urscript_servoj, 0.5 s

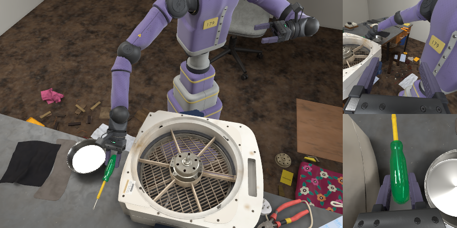R joints 31 66 -56 46 -123 16 45, 352 -566 795, 52 -46 -72, -67 -75 -1, 27. L joints 33 52 -21 114 143 -77 115, 267 78 1081, -32 -94 -7, -95 32 2, 68. Torso joints 363. Camera 843 -578 1636, -55 28 -78, 45 89 0
servoj([0.5478, 1.1552, -0.9735, 0.8037, -2.1501, 0.2707, 0.7772]) # right
rq_move(154) # right
servoj([0.5770, 0.9125, -0.3731, 1.9815, 2.4962, -1.3492, 2.0141]) # left
rq_move(0) # left
set_torso([0.363])

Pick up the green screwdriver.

servoj([0.4422, 1.4064, -0.8976, 1.1930, -2.2873, 0.4067, 1.0347]) # right
rq_move(253) # right
servoj([0.5177, 0.9001, -0.3752, 2.0552, 2.3817, -1.2141, 1.9612]) # left
rq_move(105) # left
